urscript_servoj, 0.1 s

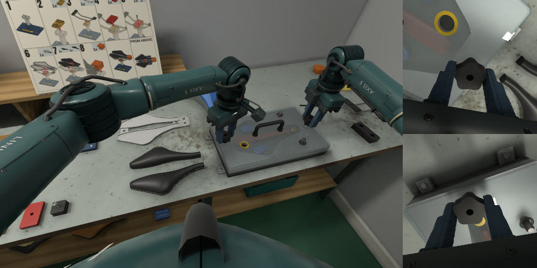R joints 65 38 -53 57 -118 96 94, 583 -363 897, 0 1 -100, -99 -13 0, 36. L joints 79 -4 -88 58 -101 87 -80, 507 -73 899, 0 0 -100, -60 80 0, 36. Torso joints 405. Base. Head 0 47. Camera 109 0 1333, 68 0 -73, 0 -100 0
servoj([1.1336, 0.6590, -0.9199, 0.9962, -2.0522, 1.6753, 1.6348]) # right
rq_move(172) # right
servoj([1.3868, -0.0766, -1.5274, 1.0200, -1.7556, 1.5195, -1.4037]) # left
rq_move(172) # left
set_torso([0.405])
set_base([0.000, 0.000, 0.0000])
set_head([-0.0013, 0.8195])

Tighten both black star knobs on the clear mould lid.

servoj([1.1137, 0.6500, -0.8718, 1.0029, -2.0889, 1.6916, 2.1340]) # right
rq_move(254) # right
servoj([1.4005, -0.0724, -1.5530, 1.0294, -1.7355, 1.5010, -1.8838]) # left
rq_move(254) # left
